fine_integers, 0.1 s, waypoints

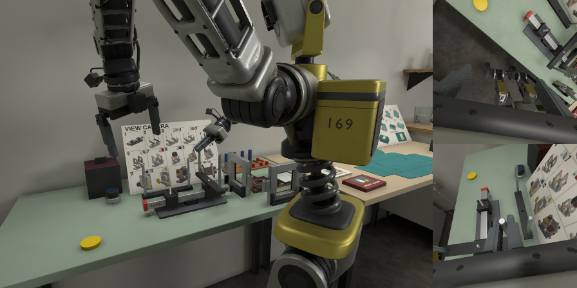R 476 -115 189, 34 74 -58, 91 -42 0, 9. L 322 276 321, 13 -23 -97, -1 -97 23, 110. Base. Camera -161 613 450, 58 -78 -24, -80 -60 -1
47589,-11518,18929,-20475,-13085,-10538,935,32219,27550,32124,29057,3,1858,11000,0,0,0

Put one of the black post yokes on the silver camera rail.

47571,-11559,18203,-20532,-12947,-10502,3,32116,27635,32201,29003,116,1957,11000,-21,13,-1
